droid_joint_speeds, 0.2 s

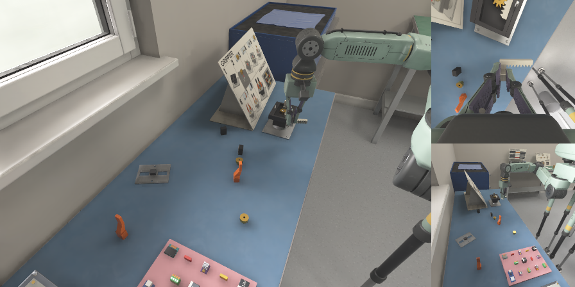R joints 98 103 -81 119 106 -91 86, 558 -244 132, 0 0 -100, -90 -44 0, 9. Torso joints 618. Base. Camera 405 480 627, 41 -63 -66, -85 -53 -2

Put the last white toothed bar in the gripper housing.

[-0.17, -0.13, 0.06, -0.46, -0.09, -0.23, -1.89, 1.00, -0.003, 0.000, 0.000, 0.00]
